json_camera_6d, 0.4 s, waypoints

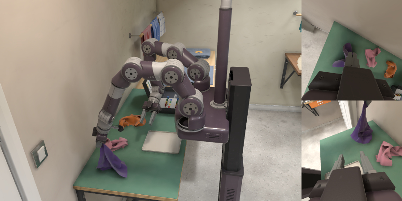R -28 127 1581, -32 87 -38, -90 -15 41, 51. L -271 229 1391, -30 71 64, -4 -68 73, 2. Base. Camera 1040, -6 -88 -47
{"right": {"position": [-0.028, 0.127, 1.581], "rotation": [-0.300, -0.472, -0.829, -0.898, -0.153, 0.413], "gripper": 0.051}, "left": {"position": [-0.271, 0.229, 1.391], "rotation": [-0.954, -0.189, -0.233, -0.044, -0.680, 0.732], "gripper": 0.002}, "base": [0.000, 0.000, 0.000]}

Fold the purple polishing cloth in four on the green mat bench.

{"right": {"position": [-0.028, 0.126, 1.581], "rotation": [-0.301, -0.472, -0.829, -0.898, -0.154, 0.413], "gripper": 0.051}, "left": {"position": [-0.247, 0.187, 1.368], "rotation": [-0.877, -0.156, -0.455, -0.284, -0.595, 0.752], "gripper": 0.005}, "base": [0.000, 0.000, 0.000]}
